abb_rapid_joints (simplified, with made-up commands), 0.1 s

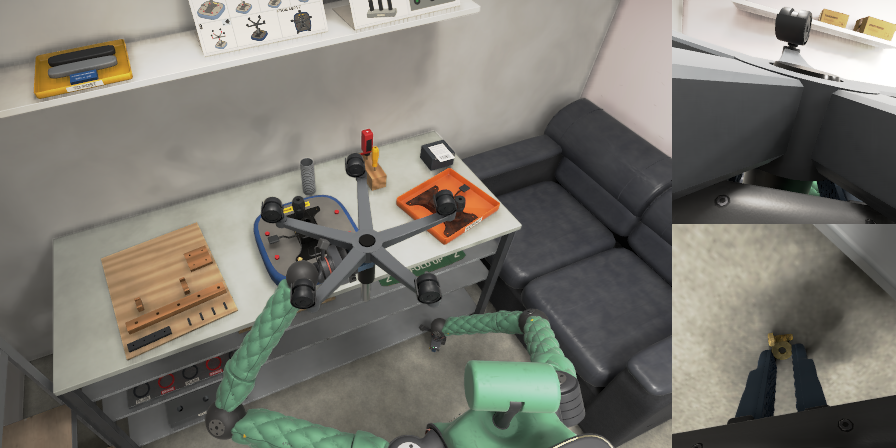R joints 49 36 -100 65 -111 47 -9, 710 -327 12, 0 0 -100, 77 -64 0, 16. L joints 81 55 -32 120 143 -45 -19, 532 149 1235, -4 -100 7, -100 4 0, 49. Torso joints 330. Base. Camera -198 530 2251, 63 -24 -74, -38 -93 -3
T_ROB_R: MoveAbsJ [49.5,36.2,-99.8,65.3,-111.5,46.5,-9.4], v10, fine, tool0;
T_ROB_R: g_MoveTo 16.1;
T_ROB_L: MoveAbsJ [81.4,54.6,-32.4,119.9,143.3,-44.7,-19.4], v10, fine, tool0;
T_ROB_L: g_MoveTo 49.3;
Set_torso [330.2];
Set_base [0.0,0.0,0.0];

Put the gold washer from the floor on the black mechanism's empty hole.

T_ROB_R: MoveAbsJ [49.3,36.6,-99.9,65.6,-111.6,46.3,-9.4], v30, fine, tool0;
T_ROB_R: g_MoveTo 14.2;
T_ROB_L: MoveAbsJ [82.0,54.4,-32.6,119.6,143.2,-44.9,-19.1], v50, fine, tool0;
T_ROB_L: g_MoveTo 39.5;
Set_torso [331.2];
Set_base [0.1,0.0,0.0];
